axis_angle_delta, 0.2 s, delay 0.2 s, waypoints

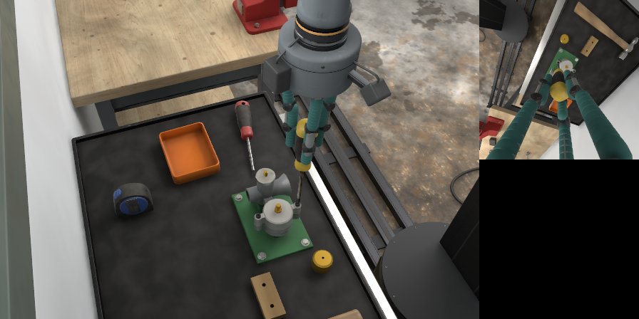R 615 30 1211, 2 2 -100, 32 95 2, 31. Base. Camera 850 457 1775, -18 -60 -78, -95 32 -2

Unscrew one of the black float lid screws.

position: 0.0 0.0 0.0; rotation: 0.00 0.00 -1.00 54.6; gripper: 0.1
base: 0.0 0.1 0.0
